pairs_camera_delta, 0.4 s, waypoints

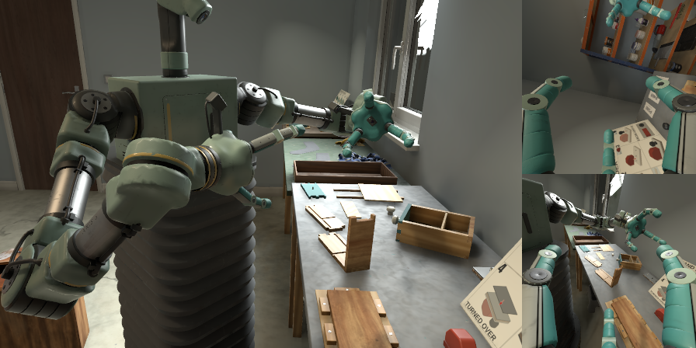R 1 -29 620, 52 -13 85, 77 50 -39, 142, tips 0 -82 147, 71 41 147, -71 41 147. L 224 -84 712, -23 34 -91, -69 60 40, 117, tips 0 67 147, 58 -33 147, -58 -33 147. Base. Camera 1365, 1 -95 -31

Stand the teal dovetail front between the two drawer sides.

R: position x=+0 y=+0 z=+0 rotation rx=+0.0 ry=+0.0 rz=-0.1 | L: position x=-62 y=-13 z=+3 rotation rx=+14.1 ry=+28.4 rz=-28.4 grip=-1 thumb thumb_x=+0 thumb_y=+1 thumb_z=+0 index index_x=+0 index_y=-1 index_z=+0 middle middle_x=+0 middle_y=-1 middle_z=+0 | base forward=+0 left=+0 turn_left=+0.0
